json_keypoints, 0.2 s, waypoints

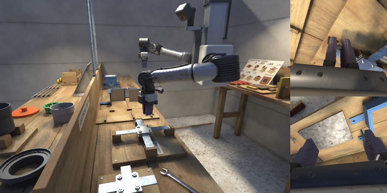R 483 -84 264, 0 0 -100, 0 100 0, 94. L 458 459 85, 0 0 -100, -57 82 0, 13. Base. Camera 462 1196 394, 1 -96 -29, -100 -1 0
{"right": {"points": [483.0, -84.2, 383.8, 483.1, -141.1, 263.8, 483.1, -27.1, 263.8]}, "left": {"points": [458.5, 459.3, 205.2, 449.1, 472.2, 85.2, 467.6, 445.5, 85.2]}, "base": [0.0, 0.0, 0.000]}

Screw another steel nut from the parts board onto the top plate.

{"right": {"points": [483.2, -84.1, 383.4, 483.2, -141.1, 263.4, 483.3, -27.1, 263.4]}, "left": {"points": [453.7, 569.9, 213.0, 442.0, 578.3, 93.0, 465.2, 560.8, 93.1]}, "base": [0.0, -0.2, 0.000]}
